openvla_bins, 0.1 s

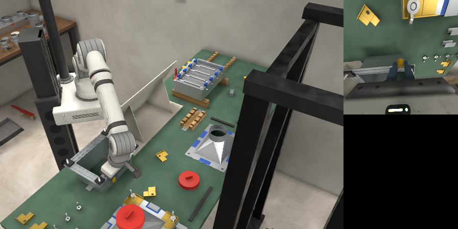R -219 229 1174, -28 61 74, -54 54 -65, 18. Base. Camera 1051, -1 -77 -64

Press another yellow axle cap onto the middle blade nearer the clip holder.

128 123 124 128 128 128 0 128 128 128
